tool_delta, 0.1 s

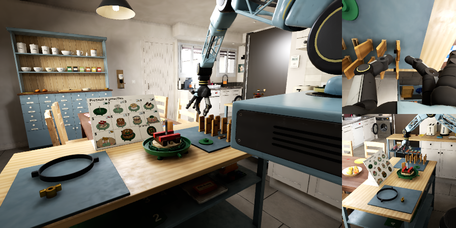R 204 216 1140, -2 100 4, -53 -4 85, 31, tips 0 -28 176, 30 125 157, 0 26 178, -30 122 160. Camera 360, 0 19 98, 100 2 0

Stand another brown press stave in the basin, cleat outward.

R501498518500500500491t500504500i500500500m500495501r500503497
